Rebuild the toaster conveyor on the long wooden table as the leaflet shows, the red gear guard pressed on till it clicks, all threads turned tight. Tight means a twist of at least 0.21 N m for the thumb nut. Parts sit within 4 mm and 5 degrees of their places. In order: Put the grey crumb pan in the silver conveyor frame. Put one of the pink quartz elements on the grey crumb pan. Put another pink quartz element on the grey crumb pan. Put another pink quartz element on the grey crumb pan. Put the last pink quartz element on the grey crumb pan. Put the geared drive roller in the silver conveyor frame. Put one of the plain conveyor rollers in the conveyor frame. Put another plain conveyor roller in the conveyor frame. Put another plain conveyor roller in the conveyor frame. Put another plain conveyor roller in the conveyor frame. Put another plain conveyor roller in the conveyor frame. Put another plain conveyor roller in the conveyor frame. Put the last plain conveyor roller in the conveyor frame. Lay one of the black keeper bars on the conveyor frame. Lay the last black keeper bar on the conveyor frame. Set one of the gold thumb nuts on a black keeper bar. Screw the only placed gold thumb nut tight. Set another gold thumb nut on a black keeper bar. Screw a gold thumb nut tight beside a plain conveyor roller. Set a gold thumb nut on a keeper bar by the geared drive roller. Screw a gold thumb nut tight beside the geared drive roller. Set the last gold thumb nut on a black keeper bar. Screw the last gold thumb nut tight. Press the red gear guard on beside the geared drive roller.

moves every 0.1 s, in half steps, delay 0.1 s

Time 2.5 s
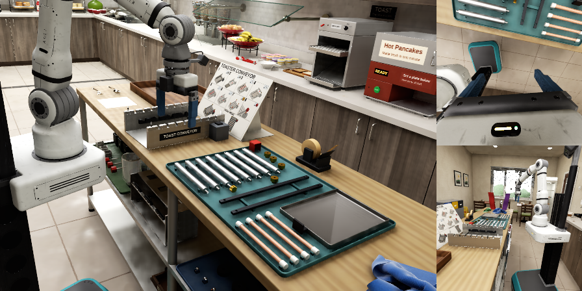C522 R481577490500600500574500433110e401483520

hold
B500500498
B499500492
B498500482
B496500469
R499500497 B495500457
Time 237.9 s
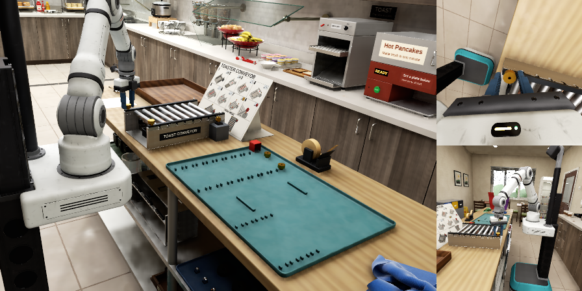C522 R411621645500600500545500590037e413507570

R500500500500372500500
R500500500500372500500
R498498499500372500500
R500500500500370500500
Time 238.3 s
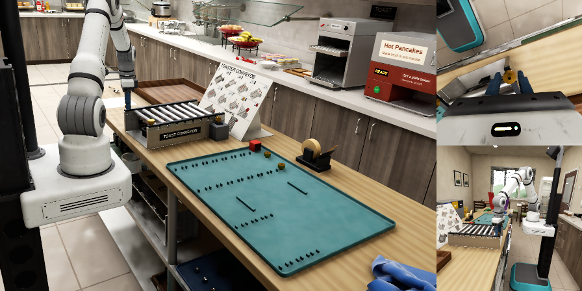C522 R411621645500600500448500585037e413507570

R500500500500370500500
R500500500500398500500
R500498500502446501500
hold
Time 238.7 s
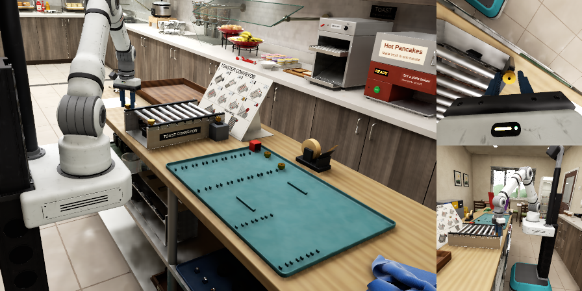C522 R411621645500600500404500529037e412507570

hold
hold
R500500500500500500464
hold
hold
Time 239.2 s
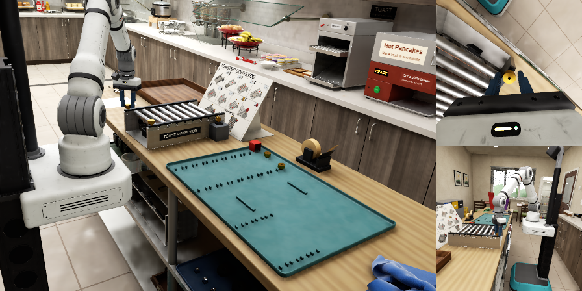C522 R411620645500600500402500522037e413507570

hold
hold
hold
R500500500500508500500
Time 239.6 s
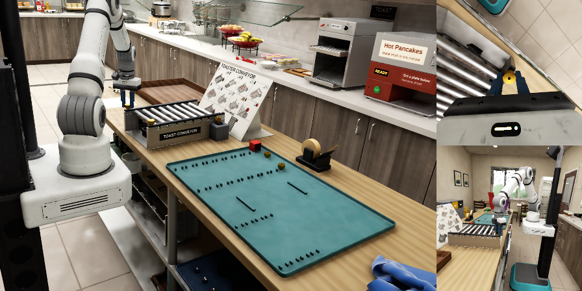C522 R411620645500600500402500522027e413507570

R500500500500550500500
R500500500500596500500
R500500500500622500500
R500500500500628500500
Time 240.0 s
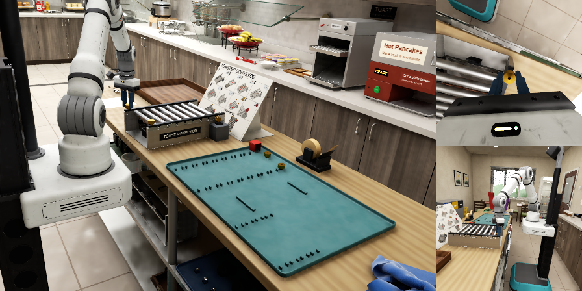C522 R411620645500600500421500561027e413507570

R501500498500630500500
R501500498500630500500
R501500498500628500500
R501500498500628500500
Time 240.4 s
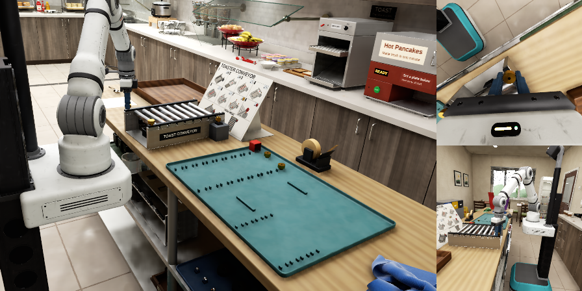C522 R411620645500600500509500600027e412507570

R501500498500628500500
R501500498500630500500
R501500498500630500500
R499500497500630500500
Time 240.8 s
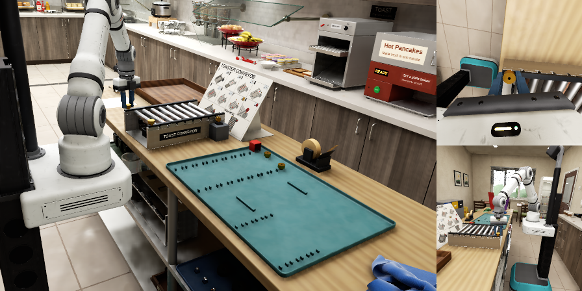C522 R411621645500600500583500556027e412507570

R499500497500628500500
R499500497500628500500
R499500497500628500500
R499500497500630500500
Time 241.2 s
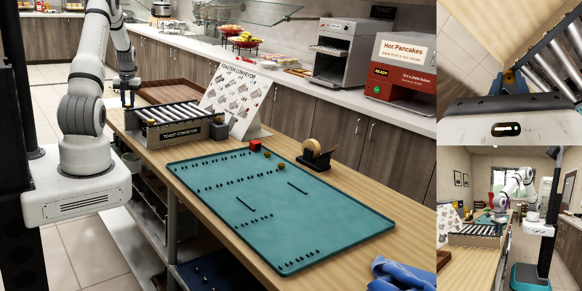C522 R411621645500600500598500481027e412507570

R499500497500630500500
R499500497500630500500
R499500497502628501500
R499500497502628501500
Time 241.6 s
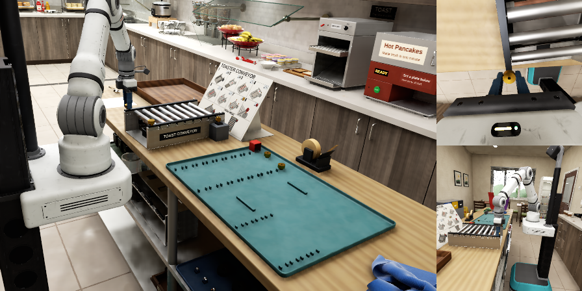C522 R411621645500600500546500411027e413507570

R499500497500628500500
R499500497500630500500
R499500497500630500500
R499500497500630500500
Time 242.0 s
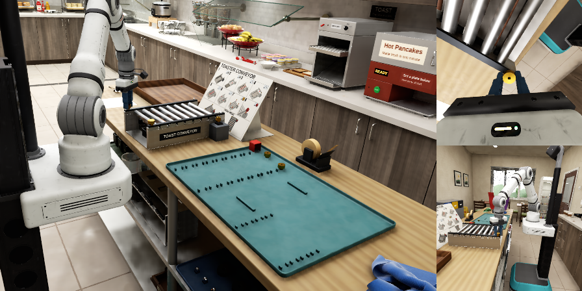C522 R411621645500600500450500413027e412507570

R499500497500628500500
R499500497500620500500
R499500497500580500500
R499500497500534500510
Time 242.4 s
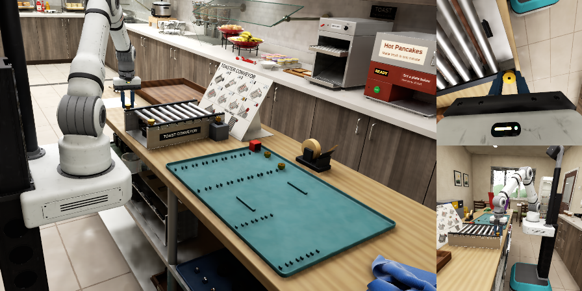C522 R411621645500600500404500473027e413507570

hold
hold
hold
R500500500500492500500
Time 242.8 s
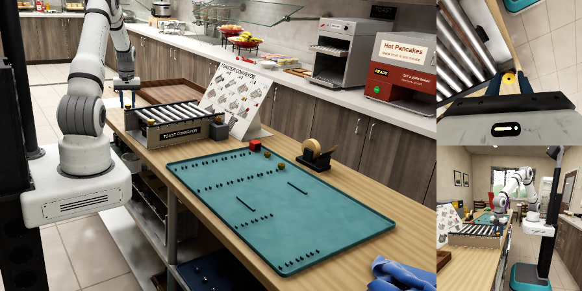C522 R411621645500600500403500475037e413507570

R500500500500454500500
R500500500500412500500
R500500500500386500500
R500500500500382500500
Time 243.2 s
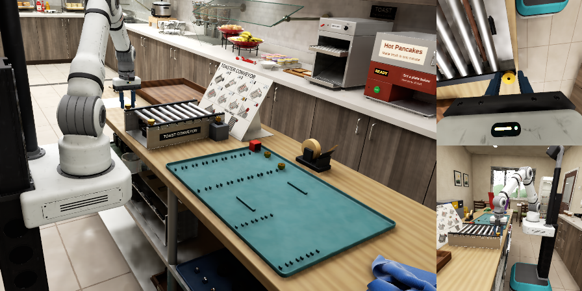C522 R411621645500600500420500440037e412507570

R500500500500382500500
R500498500500382500500
R500498500500382500500
R500500500500382500500
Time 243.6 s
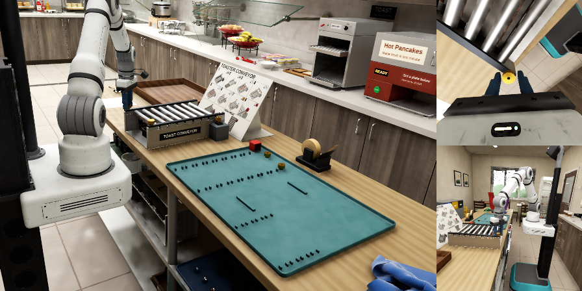C522 R411621645500600500490500401037e412507570

R500500500500382500500
R500500500500380500500
R500500500500380500500
R500500500498382499500
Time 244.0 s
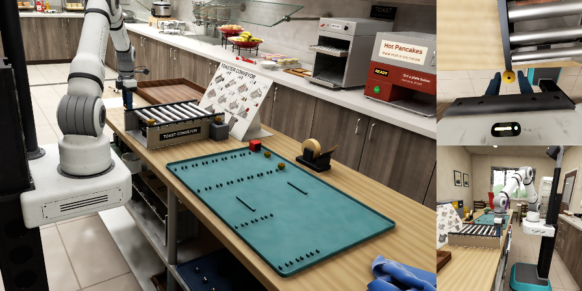C522 R411621645500600501574501432037e413507570

R500500500498382499500
R500500500500390500500
R500500500500428500500
R500498500500470500464
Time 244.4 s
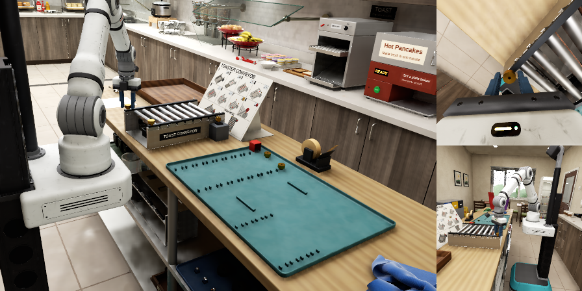C522 R411621645500600500600500493037e413507570

hold
R500500500500500500500
hold
hold
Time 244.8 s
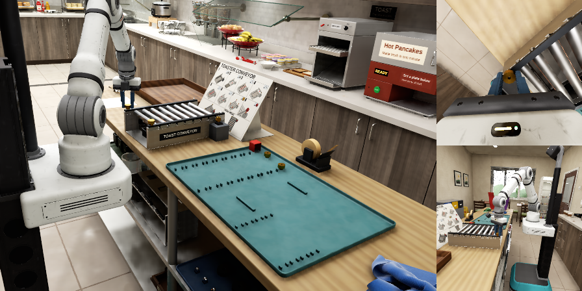C522 R411621645500600500600500499027e413507570

hold
R498500499500508500500
R498500499500546500500
R498500499500590500500
R500500500500616500500
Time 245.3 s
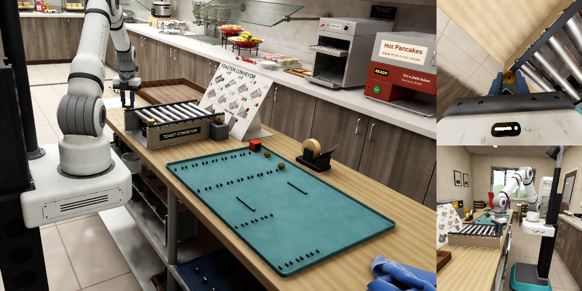C522 R411621645500600500595500469027e413507570

R500500500500620500500
R500500500500620500500
R501500498500622500500
R501500498500622500500
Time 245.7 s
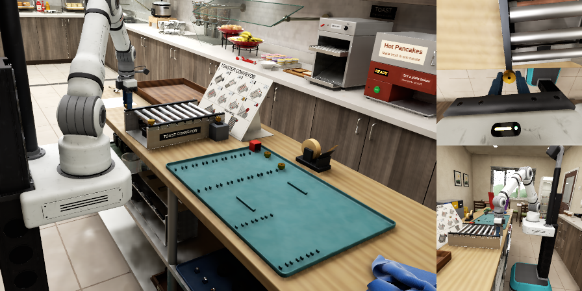C522 R411621645500600500550500414027e413507570

R501500498500622500500
R501500498500620500500
R501500498500620500500
R501500498500622500500
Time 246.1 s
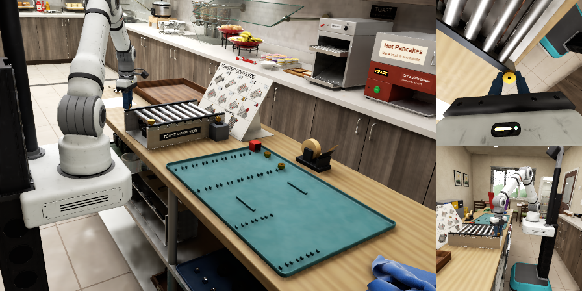C522 R411621645500600500460500408027e413507570

R499500497500616500500
R499500497500576500500
hold
R499500497500508500500
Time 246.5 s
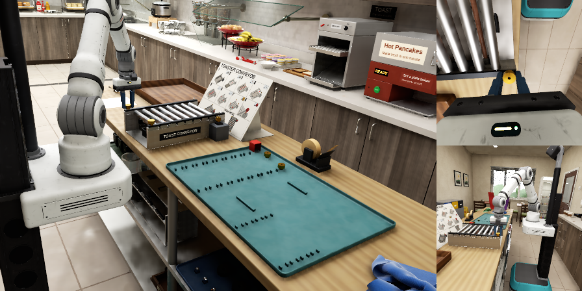C522 R411621645500600500419500442027e413507570

hold
hold
R498500499500500500513
hold
hold
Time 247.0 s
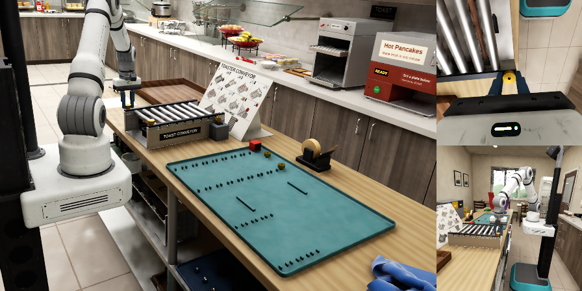C522 R411621645500600500418500443027e413507570

hold
hold
hold
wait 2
R500474500
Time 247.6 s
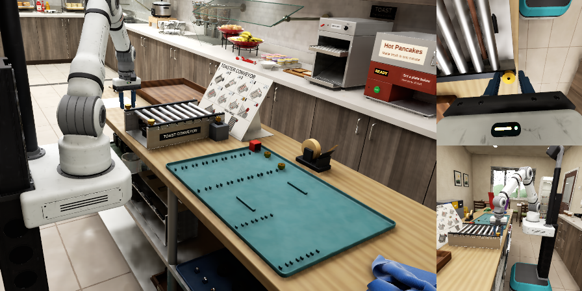C522 R411621645500600500418500443040e412507570

R506450496
R537442481500490500500
R573456465500480500500
R597474454500474500500
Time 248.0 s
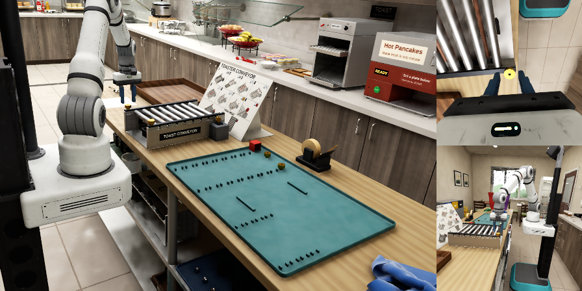C522 R413613644500600500419500441040e414504566

R605488451500472500500
R606498449498472499500
R607500447498472499500
R607500447500472500500
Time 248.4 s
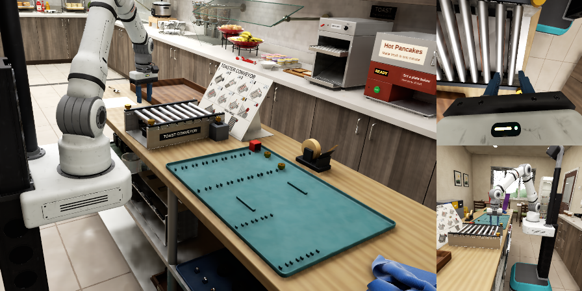C522 R436610633500600500434500425040e425498558

R606498449500472500500
R606500449500472500500
R606500449499470497500
R607500447499470497500
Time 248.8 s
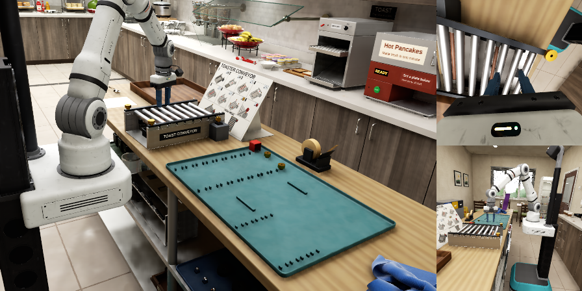C522 R455610625499600500448500415040e431497554

R607500447499472497500
R606502449500472500500
R606506449500472500500
R606510449500470500500
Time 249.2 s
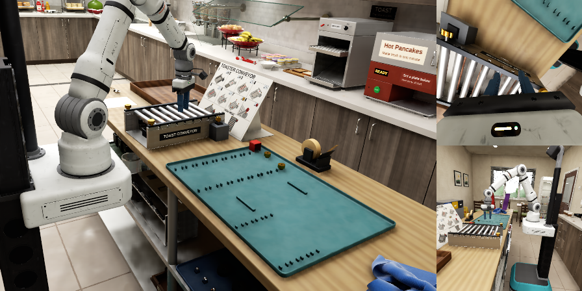C522 R477610615500600500466500406040e440497549

R606514449499470497500
R605518451499472497500
R604522450498472499500
R604526448500472500500
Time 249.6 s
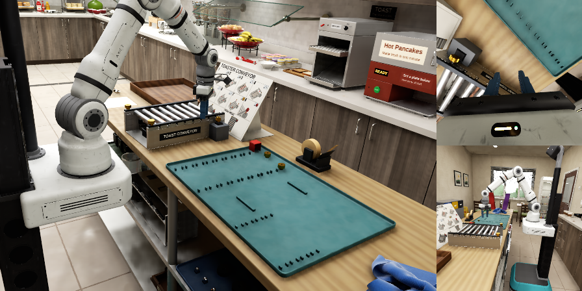C522 R498613605500600500486500401040e451500547

R604526448500470500500
R604526450501472498500
R601528451499472497500
R604528450499472497500
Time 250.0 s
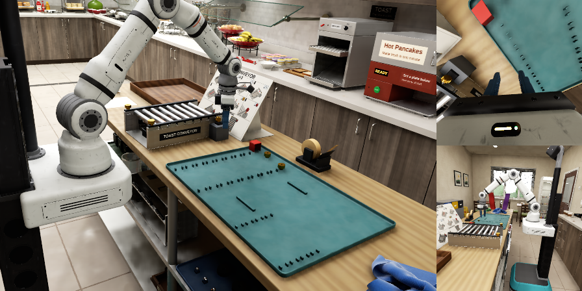C522 R522619594499600501508501400040e466507545

R604528450500470500500
R604528450500472500500
R602528449501472498500
R604528450499472497500
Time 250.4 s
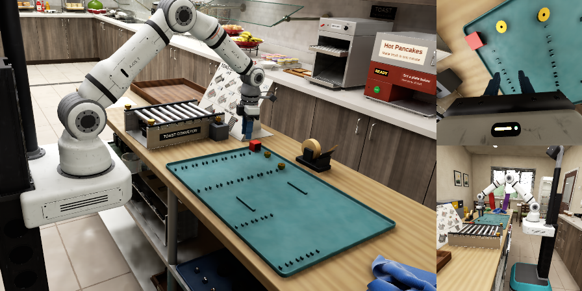C522 R540624585499600500526501403040e476514543

R602526449501472498500
R598526452500472500500
R590524455500474500500
R572520467499480497500
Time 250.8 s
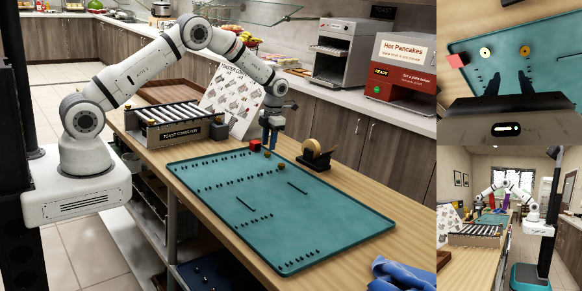C522 R563630575499600501546501411040e491530538

R550514476499486497500
R525506489
hold
hold
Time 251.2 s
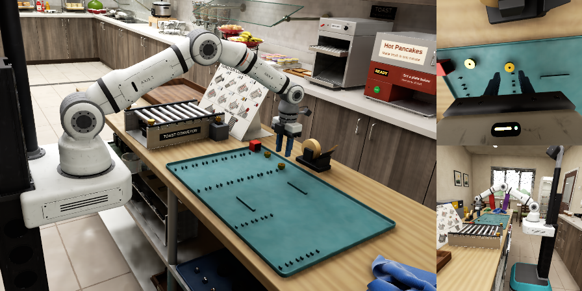C522 R572633571500600500554500416040e495535537

hold
hold
hold
R498516499
R498534499
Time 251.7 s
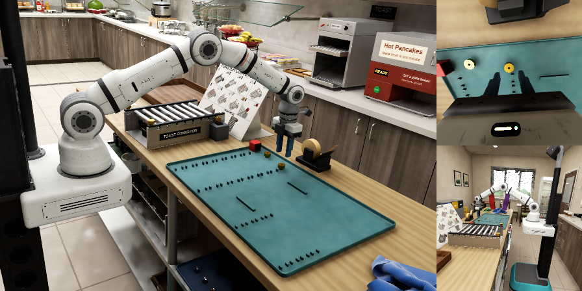C522 R572633571500600500554500416040e495535537

R500548500
R502546501
R500542500
R498536499
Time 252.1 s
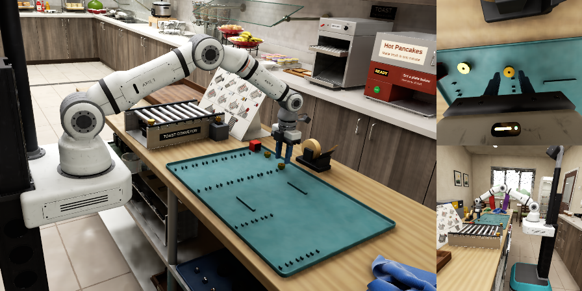C522 R572642571500600500554500416040e497540538

R498522499
hold
hold
R500498500500500500460
